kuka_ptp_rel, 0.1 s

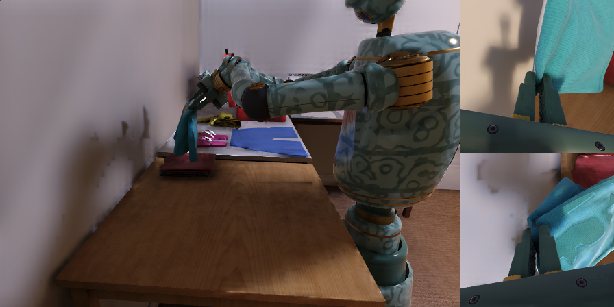R joints 72 24 -47 82 69 -78 -50, 704 -118 276, 67 35 -65, -61 -24 -76, 7. L joints 86 6 -74 81 60 -107 26, 657 2 274, 76 7 -65, -62 -23 -75, 7. Torso joints 300. Base. Camera 278 944 485, 23 -91 -35, -97 -25 2

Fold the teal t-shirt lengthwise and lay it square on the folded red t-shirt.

R: PTP_REL {A1 -0.17, A2 -0.92, A3 0.11, A4 -1.91, A5 -2.25, A6 2.95, A7 -1.25}
R: GRIP(4.0)
L: PTP_REL {A1 0.09, A2 -0.18, A3 -0.80, A4 -1.97, A5 -2.65, A6 3.43, A7 -2.00}
L: GRIP(7.2)
